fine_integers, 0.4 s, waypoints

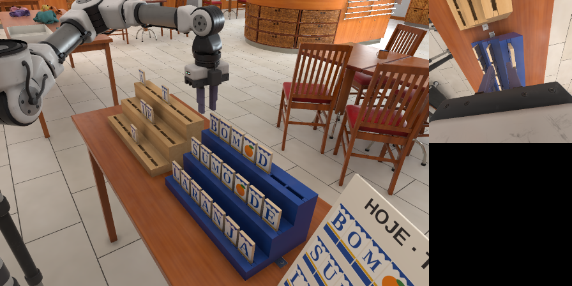R 683 -88 249, 1 -1 -100, 100 0 1, 26. Base. Camera 269 -709 592, 49 69 -52, 82 -57 2
68263,-8759,24899,22120,22184,-23,2625,0,0,0

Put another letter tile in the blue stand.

65767,6918,22942,22148,22204,-35,2625,0,0,0
